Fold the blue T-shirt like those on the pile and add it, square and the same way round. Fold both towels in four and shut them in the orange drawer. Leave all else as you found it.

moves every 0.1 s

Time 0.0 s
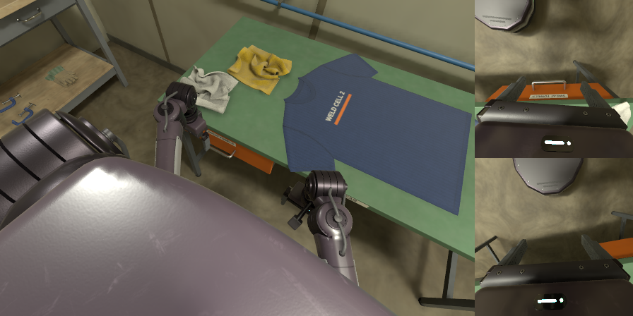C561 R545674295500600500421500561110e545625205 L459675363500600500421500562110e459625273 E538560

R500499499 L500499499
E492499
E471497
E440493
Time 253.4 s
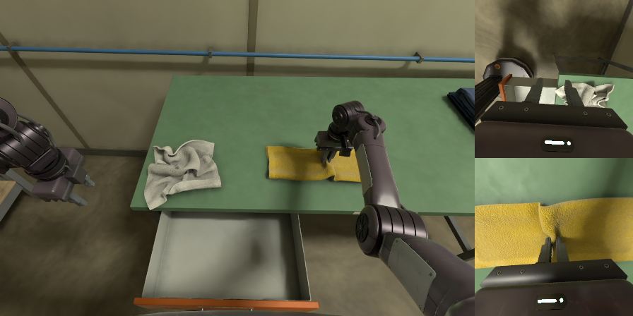C552 R576667372500600500400500501009e566607284 L401635320500600509501491600043e369560249 E500552

R500472498e500476503 L501473498e501479503
R500474498e500477503 L501475498e501478503
R500479499e500477503 L501480499e501481504
R501479499e501477503 L501480499e501481504
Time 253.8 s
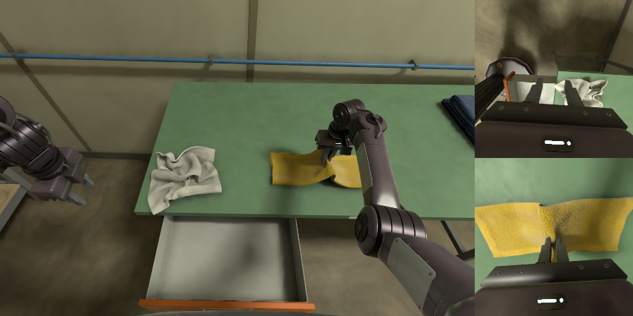C552 R575666372500600500400500501009e566607284 L401634321500600509501491600043e369559249 E500552

R501480499e501477503 L501480499e501482503
R501480499e501477503 L501480499e501482503
R500480498e501477503 L501480498e501482504
R500479498e501477503 L501478499e501481503
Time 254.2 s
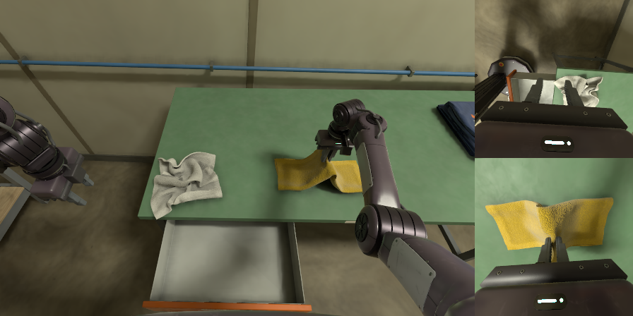C552 R575666372500600500400500501009e566607284 L401633320500600509501491600043e369559249 E500552

R501479498e500477503 L501479499e501481504
R501479499e500477503 L501479499e501481504
R500479499e501477503 L501480499e501482503
R500481498e501477503 L501482499e501483503
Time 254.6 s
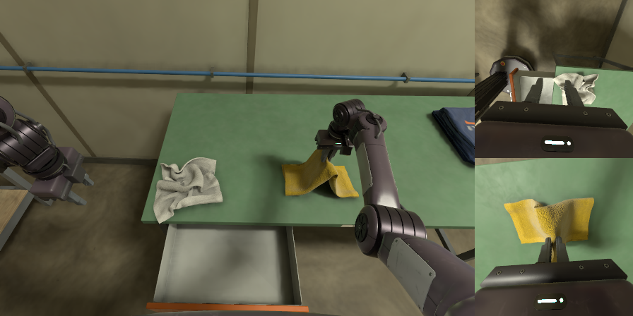C552 R575666372500600500400500501009e566607284 L401634320500600509501491600043e369559249 E500552

R501486498e502477503 L500486498e501484503
R501493498e502484503 L501492498e501490503
Re501493503 L501497499
hold
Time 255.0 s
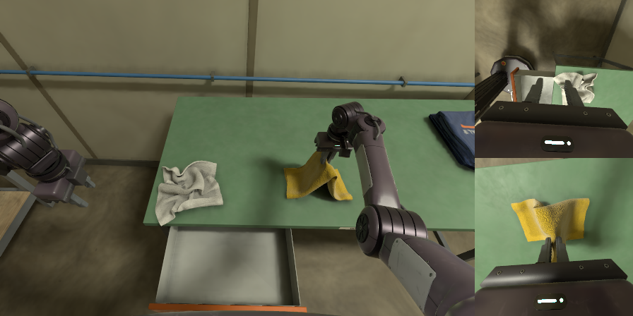C552 R576668372500600500400500501009e567606284 L401636320500600509501491600043e369559249 E500552

hold
hold
hold
hold
hold
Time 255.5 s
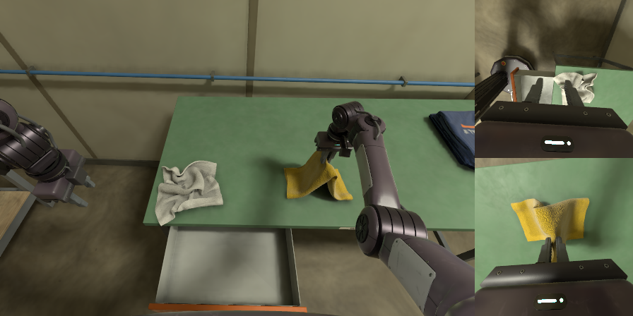C552 R576668372500600500400500501009e566606283 L401635320500600509501491600043e369559249 E500552

Re507491508
Re511486511
Re511484512
R501498499e510483512
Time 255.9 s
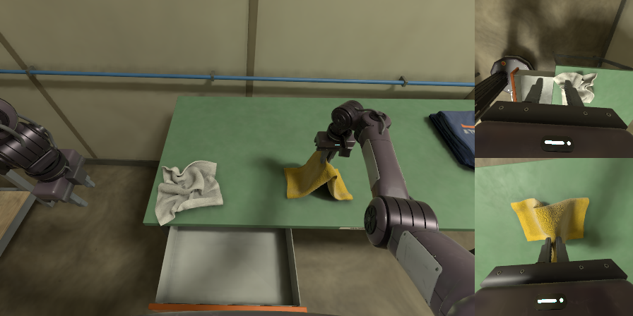C552 R575668372500600500400500501009e570602286 L401635320500600509501491600043e369559249 E500552

Re510482512
Re509481512
Re509480512
Re507480512
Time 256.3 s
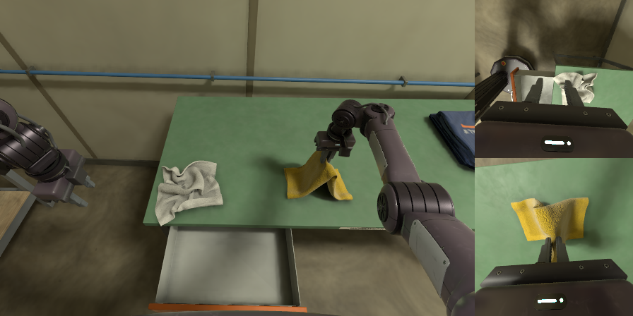C552 R576668372500600500400500501009e574595290 L401635320500600509501491600043e369559249 E500552

Re505480512
Re503480511
Re501480511
Re499481511
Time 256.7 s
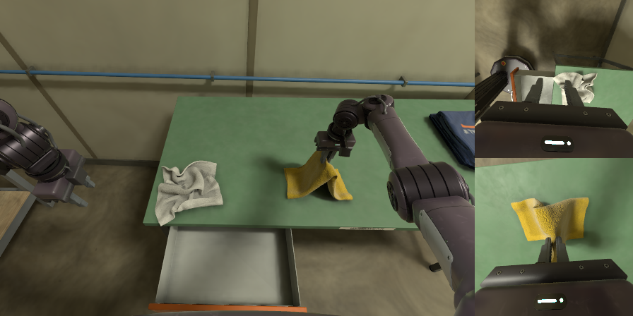C552 R575668372500600500400500501009e576588294 L401635320500600509501491600043e368559249 E500552

R500499497e497481511
Re494483510
Re492483510
Re490484510
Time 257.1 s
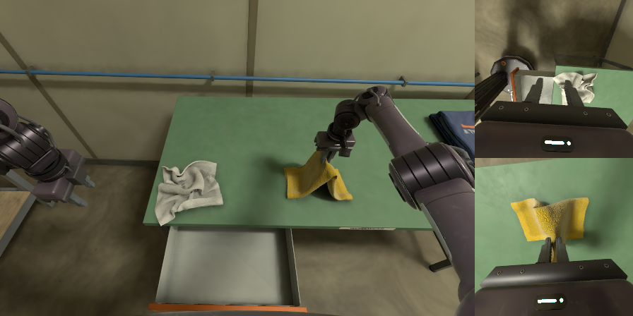C552 R575668372500600500400500501009e576581298 L401635320500600509501491600043e368559249 E500552

Re488486509
Re485486509
hold
Re481489508
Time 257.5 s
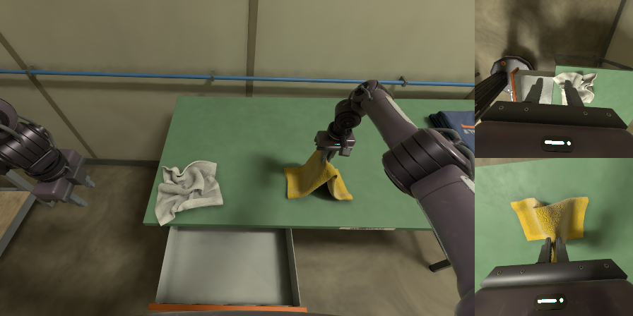C552 R576668372500600500400500501009e572576301 L401635320500600509501491600043e369559249 E500552

Re477489509
R501492498e491493504
R499490495e510500498
R499487493500500501500e521502495
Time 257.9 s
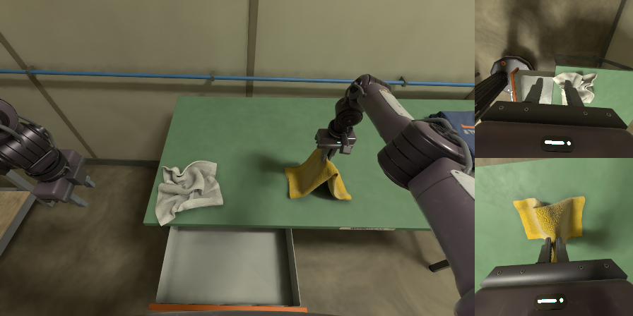C552 R575665372500600500400500501009e570574302 L401635320500600509501491600043e369559249 E500552

R498484491500499502500
R497478492500499503500
R495474492500500504500
R489472491500500504500e517490495
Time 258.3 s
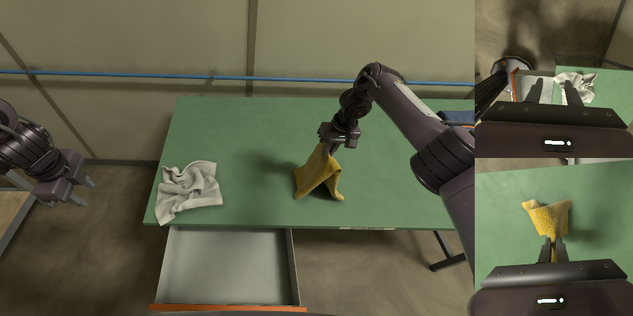C552 R573656370495600501400495501009e582573298 L401635320500600509501491600043e368559249 E500552

R483474486500499505500e521485495
R477480481500499505500e521487493
R473487477499500505500e517492492
R471492476499500505500e514494492
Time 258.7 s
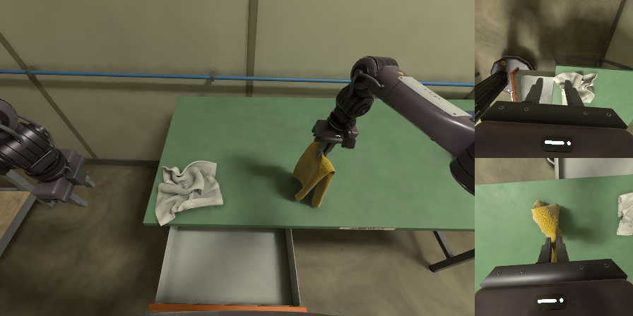C552 R563648363489599500401489501009e593569294 L401635320500600509501491600043e368559249 E500552

R471494477500500504500e511493495
R471495478500499504500e509492495
R471496478500499504500e507492496
R472496478500500504500e504495499
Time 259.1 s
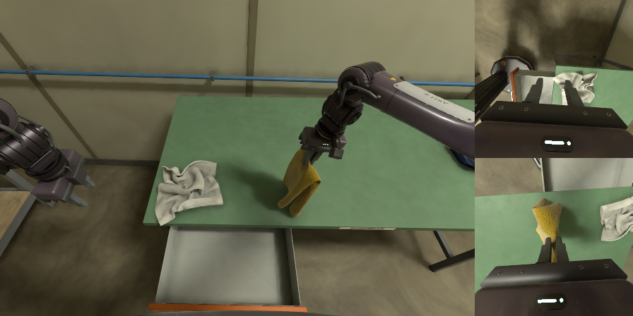C552 R550647353484599500401484500009e598565291 L401635320500600509501491600043e369559249 E500552

R471496477500500503500
R472497477500500503500
R472498477500500504500
R472498477500500504500
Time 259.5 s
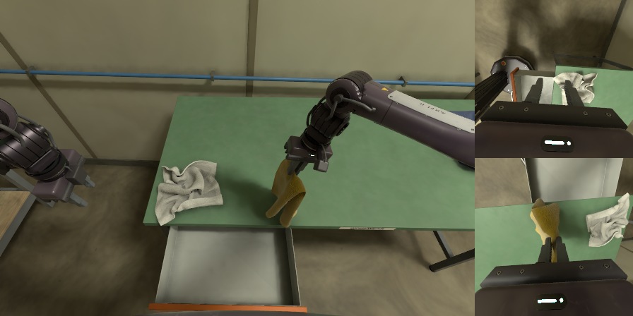C552 R537646344479598501402479500009e600566289 L401635320500600509501491600043e369559249 E500552

R472498477500500503500
R472499477499500504500
R472499477500499504500
R474500476500499504500
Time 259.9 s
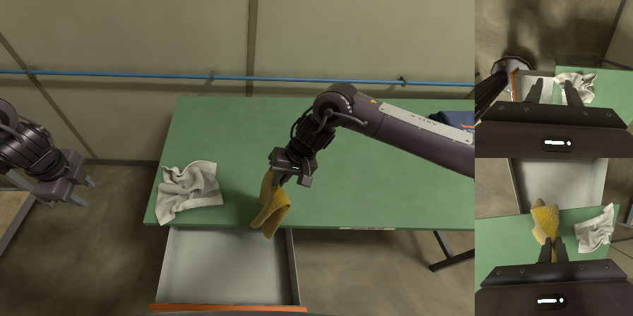C552 R524645334474597500403474500009e600570289 L401635320500600509501491600043e369559249 E500552

R475501474500500504500
R475502474500500504500
R475503474500500504500
R476503473500500504500e497506500
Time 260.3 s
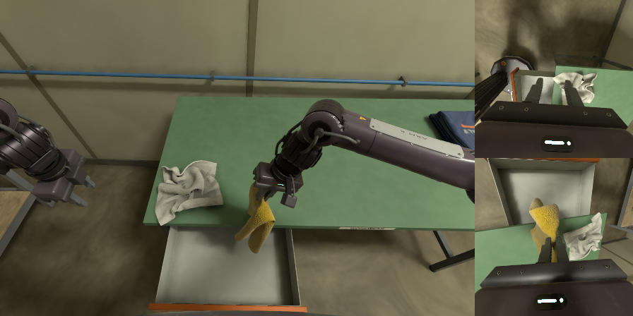C552 R513647323469595500405469500009e599574288 L401635321500600509501491600043e369559249 E500552

R477504473500500504500
R477505474500500504500
R476506474500500505500
R476506474500500505500
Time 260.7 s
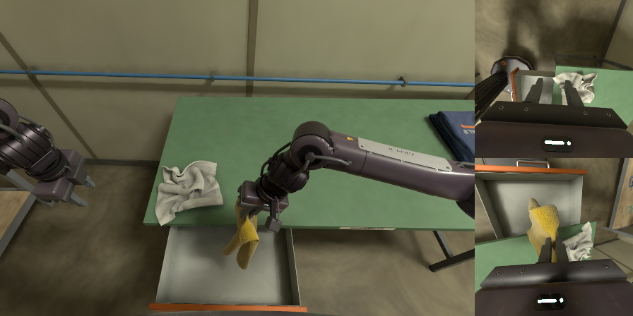C552 R502650312463593500407463500008e597578288 L401635321500600509501491600043e369559249 E500552

R476507475500500504500
R475508476500500504500
R474509478500500504500
R472510480500500505500
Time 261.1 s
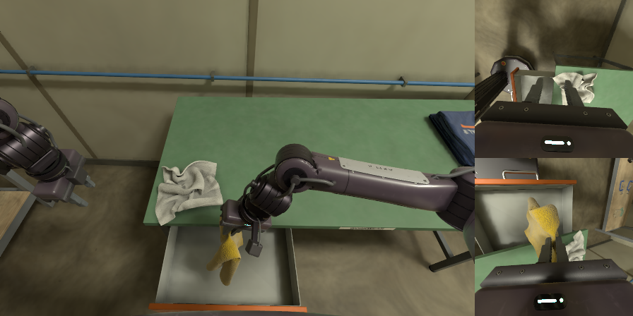C552 R490654302458591500409458500008e593584288 L401635321500600509501491600043e369559250 E500552

R472511482500500505500e484513503
R471513487500500505500e482512504
R470514492500500505500
R471517495501500505500
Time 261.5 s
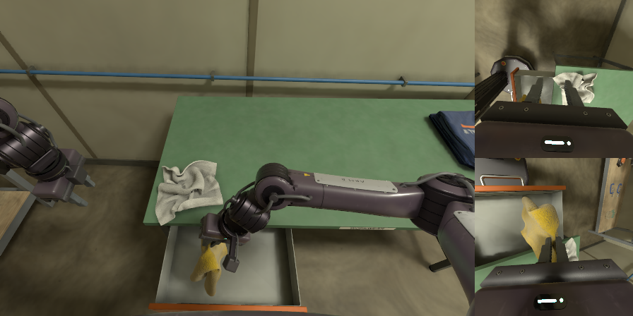C552 R476660297452588500412452501008e585590290 L401635321500600509501491600043e369559250 E500552

R473520496501500504500
R474522497500500503500
R475522499500500503500
R479521499500500503500
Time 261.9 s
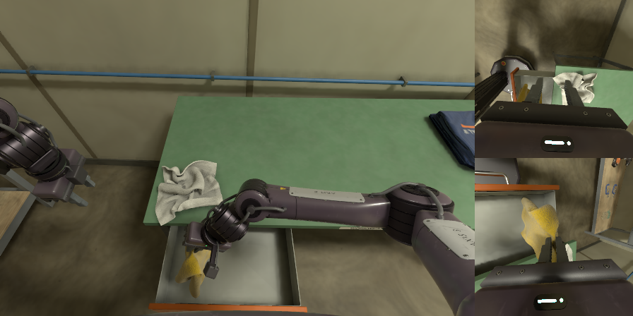C552 R465670297448586500414448500008e576597289 L401635321500600509501491600043e369559250 E500552

R482519500500500503500e483508499
R486516501501500503500
R489513500
R492509499
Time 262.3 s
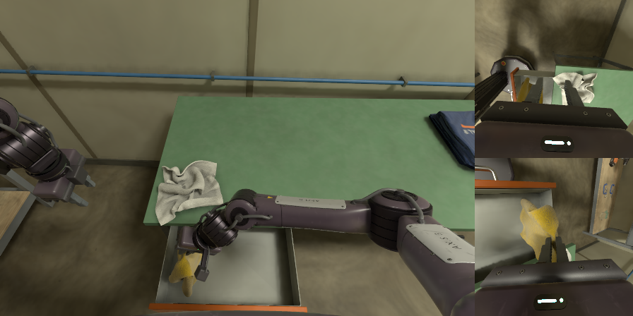C552 R458677297446584500416446500008e570601288 L401635321500600509501491600043e369559250 E500552

R494506500500500501500
R497503500
hold
hold
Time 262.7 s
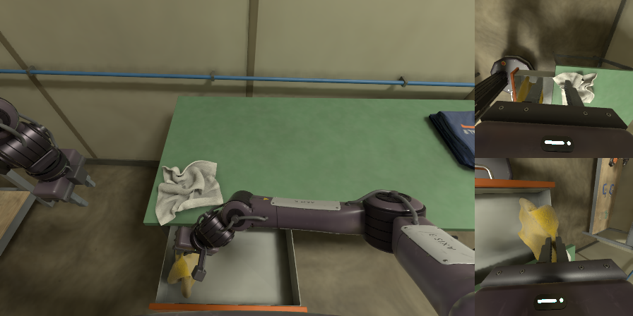C552 R457679297446584500416446500008e568602288 L401635321500600509501491600043e369559250 E500552

hold
hold
hold
hold
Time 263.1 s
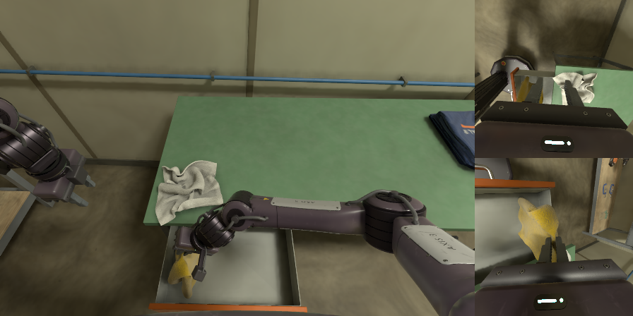C552 R457679297446584500416446500008e568602288 L401635321500600509501491600043e369559250 E500552

hold
hold
hold
hold
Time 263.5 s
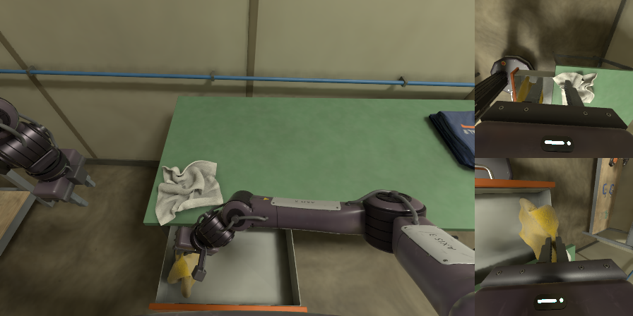C552 R457679297446584500416446500008e568602288 L401635321500600509501491600043e369559250 E500552

hold
hold
hold
hold
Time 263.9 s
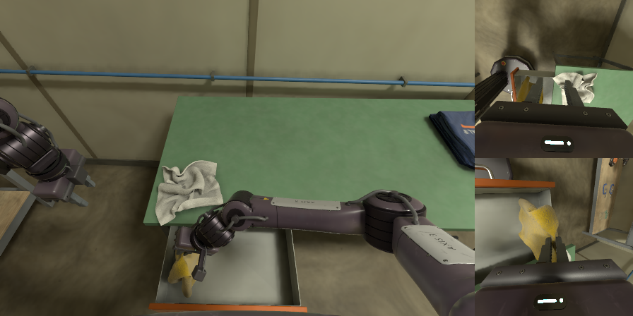C552 R457679297446584500416446500008e568602288 L401635321500600509501491600043e369559250 E500552

hold
hold
hold
hold
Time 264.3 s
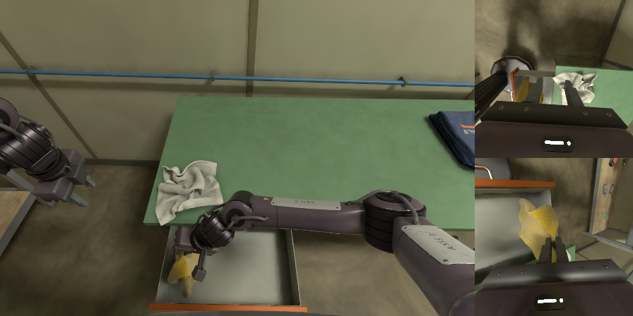C552 R457679297446584500416446500008e568602288 L401635321500600509501491600043e369559250 E500552

hold
hold
hold
hold
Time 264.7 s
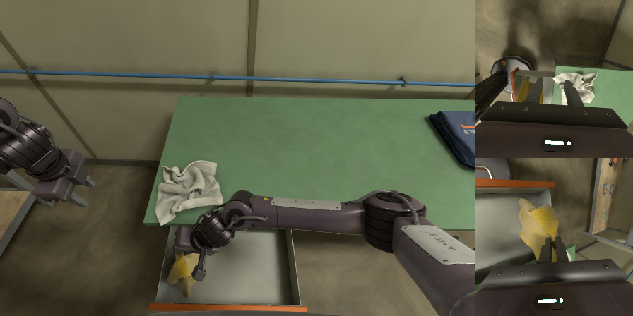C552 R457679297446584500416446500008e568602288 L401635321500600509501491600043e369559250 E500552

hold
hold
hold
hold
hold
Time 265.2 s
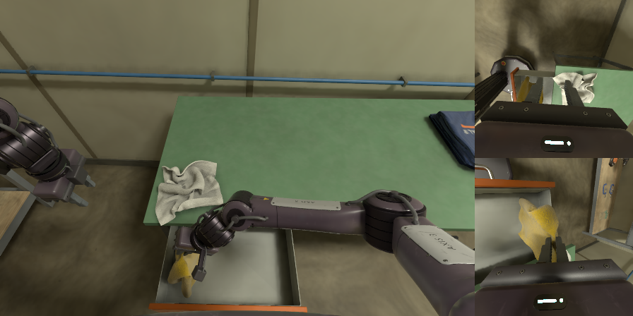C552 R457679297446584500416446500008e568602288 L401635321500600509501491600043e369559250 E500552

hold
hold
hold
R502502500
R503506500
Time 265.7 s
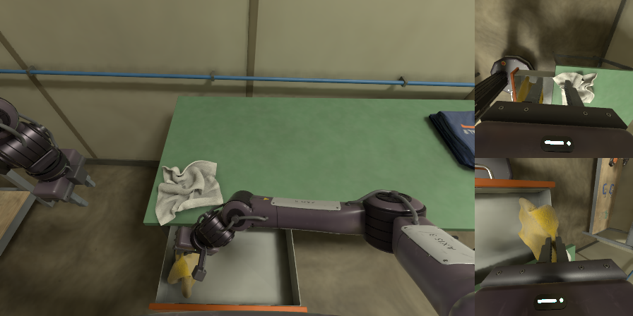C552 R457679298446584500416446500008e568602288 L401635321500600509501491600043e369559250 E500552

R504511501500500501500
R505514501
R507517502
R509519502e499502498
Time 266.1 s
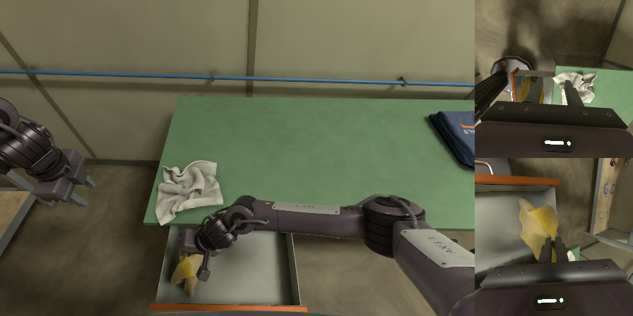C552 R459686299445584500416445500008e568604286 L401635321500600509501491600043e369559250 E500552

R511521502
R512521502
R514520500
R515519500
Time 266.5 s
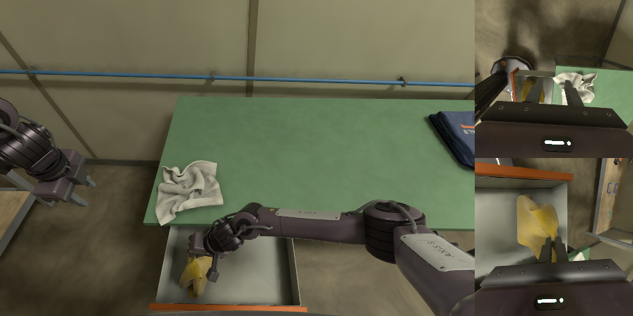C552 R464695300445584500416445500008e569605284 L401635321500600509501491600043e369559250 E500552

R516518499
R517517499500500500500
R518517499500500499500
R518516499e503501499
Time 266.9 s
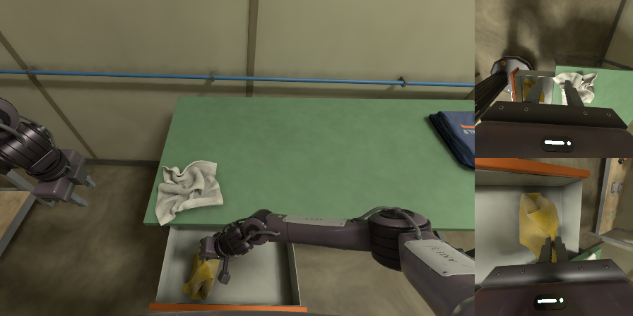C552 R471704300446584500416446500008e571607281 L401635321500600509501491600043e369559250 E500552

R518516499
R518516499
R519516498
R519515499
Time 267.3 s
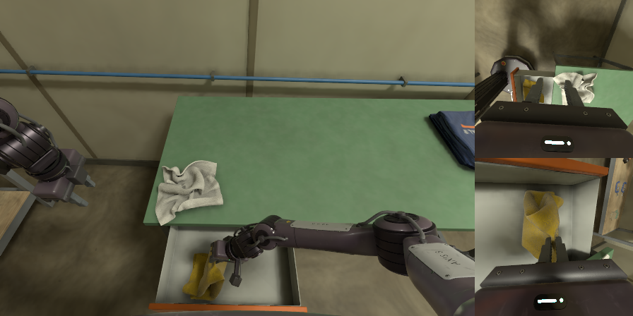C552 R478711299446584500416446500008e574608280 L401635321500600509501491600043e369559250 E500552

R520515499501500499500
R519515499
R519515500
R520514499
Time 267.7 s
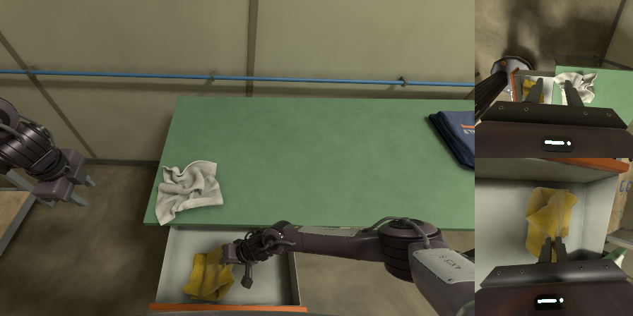C552 R487718300447585500415447500008e576609277 L401635321500600509501491600043e369559250 E500552

R521514499e502500499
R521513499500500500500
R520512500500500499500
R521513499
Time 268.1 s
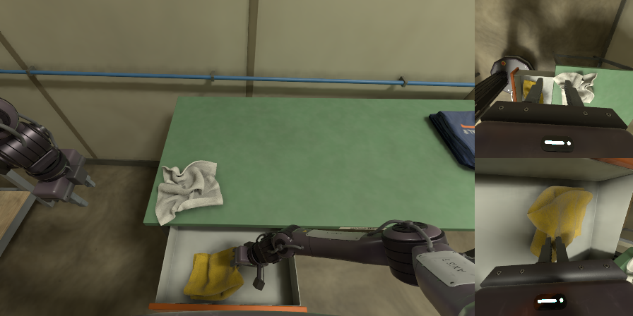C552 R495724299448585500415448500008e578609276 L401635321500600509501491600043e369559250 E500552

R521512499
R522511499
R523511499500500499500
R523510499
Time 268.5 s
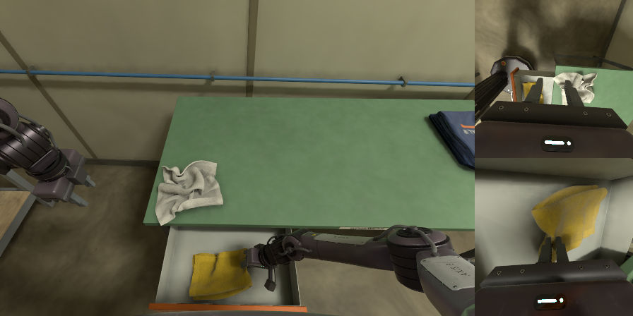C552 R505730299449586500414449500008e580610274 L401635321500600509501491600043e369559250 E500552

R520508499500500499500
R516506499
R512504500
R509502500
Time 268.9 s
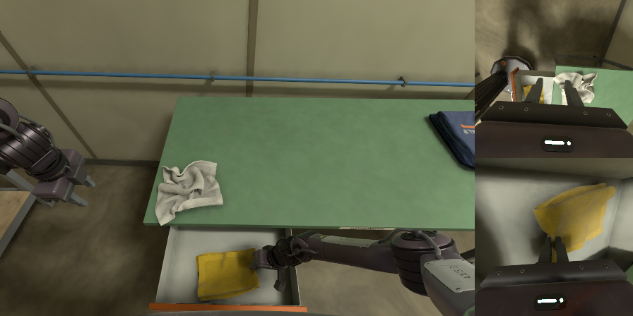C552 R512733300449586500414449500008e581610273 L401635321500600509501491600043e369559250 E500552

R505501499
hold
hold
hold
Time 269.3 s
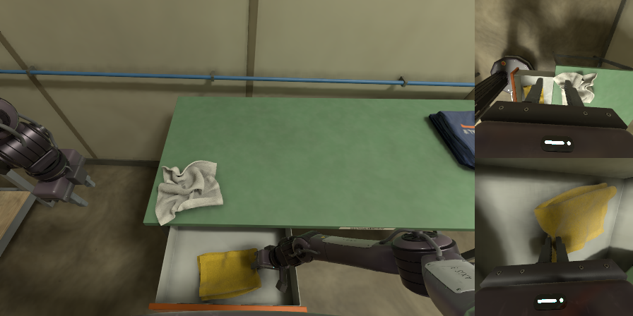C552 R513733299449586500414449500008e581610272 L401635321500600509501491600043e369559250 E500552

R503503499500500499500
R506507499
R506507499
R504505500500500500530
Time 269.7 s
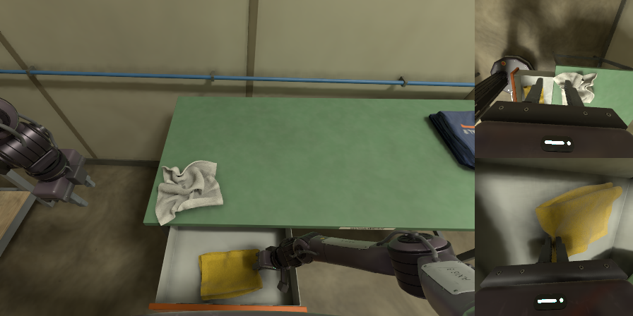C552 R515736299450587500413450500008e580611272 L401635321500600509501491600043e369559250 E500552

R502503500
R501501499
hold
hold
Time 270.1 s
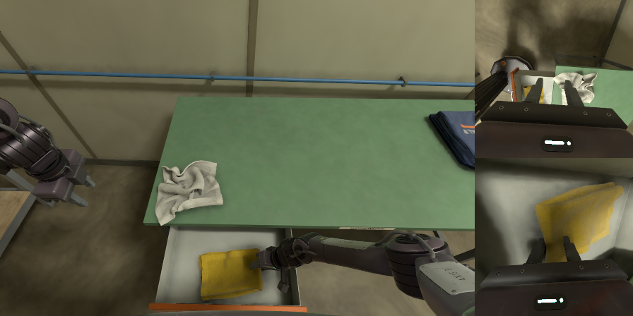C552 R515737299450587500413450500038e579612272 L401635321500600509501491600043e369559250 E500552

hold
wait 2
R504496499500500499500
R507492499e508493506
R510488500501500498500
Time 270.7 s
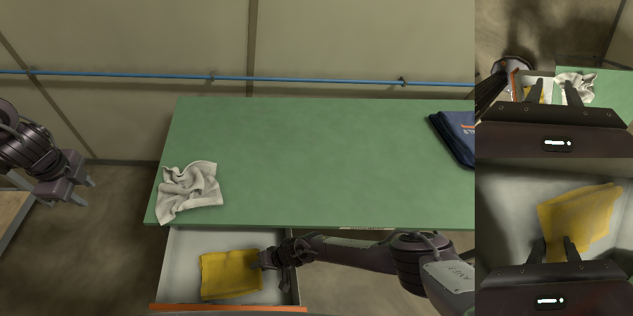C552 R516736299451587500413451501038e581610273 L401635321500600509501491600043e369559250 E500552

R512485500501499497500
R510479500500499494500
R508474500500500491500
R506471500500500491500
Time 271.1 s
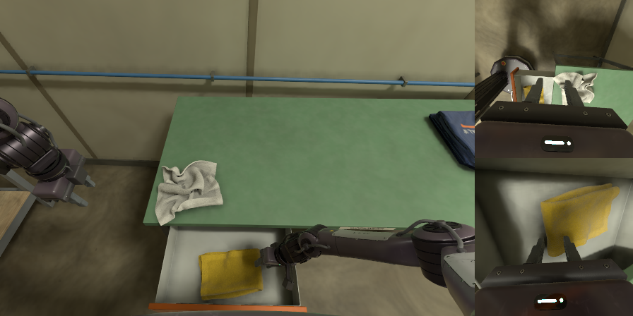C552 R520726300459591500409459500038e589604275 L401635321500600509501491600043e369559250 E500552

R505471500500500491503
R504471501500500490500e507484511
R504471502500501490500e504485512
R504471502499506492500e505488507
